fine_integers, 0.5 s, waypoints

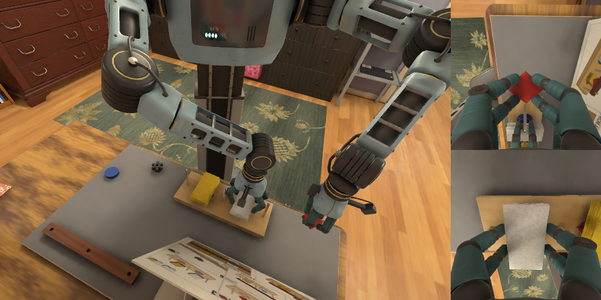R 399 47 85, -1 0 -100, -46 -89 1, 51, tips 19 -33 131, 19 34 131, -19 34 131, -19 -34 131. L 488 212 139, 1 0 -100, 88 -47 0, 16, tips 19 16 130, 19 -16 130, -19 -16 130, -19 16 130. Base. Camera 720 -85 651, -68 11 -72, 8 99 8
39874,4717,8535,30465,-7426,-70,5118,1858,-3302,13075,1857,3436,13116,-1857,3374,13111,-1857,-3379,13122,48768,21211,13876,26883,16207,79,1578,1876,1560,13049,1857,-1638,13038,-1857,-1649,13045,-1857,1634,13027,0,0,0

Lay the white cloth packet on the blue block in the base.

39898,4728,6619,30510,-7438,-2,3622,1858,-3100,13074,1857,3135,13115,-1857,3071,13108,-1857,-3076,13120,48758,21219,13880,26884,16207,80,59,1812,893,12805,1957,-551,12651,-1757,-509,12630,-1757,536,12652,3,-2,1
